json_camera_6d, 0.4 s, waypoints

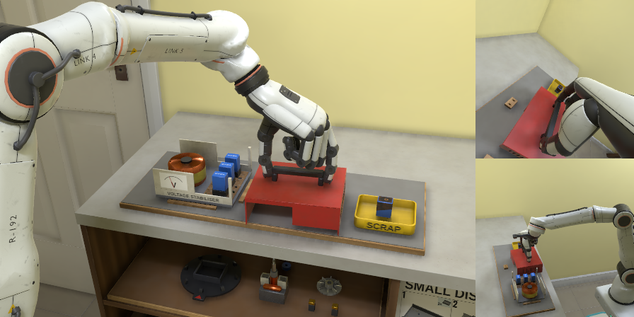R 115 25 1007, 4 88 48, 97 9 -24, 62, tips 21 10 176, 21 124 178, 9 62 99, -14 57 88, -30 57 79. Camera 1462, -4 -88 -48
{"arm": {"position": [0.115, 0.025, 1.007], "rotation": [0.250, -0.471, 0.846, 0.968, 0.089, -0.237], "gripper": 0.062, "thumb": [0.021, 0.010, 0.176], "index": [0.021, 0.124, 0.178], "middle": [0.009, 0.062, 0.099], "ring": [-0.014, 0.057, 0.088], "little": [-0.030, 0.057, 0.079]}}

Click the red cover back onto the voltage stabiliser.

{"arm": {"position": [0.116, 0.024, 1.007], "rotation": [0.252, -0.469, 0.846, 0.967, 0.090, -0.238], "gripper": 0.047, "thumb": [0.023, 0.054, 0.169], "index": [0.024, 0.081, 0.172], "middle": [0.009, 0.062, 0.092], "ring": [-0.014, 0.059, 0.082], "little": [-0.030, 0.058, 0.075]}}
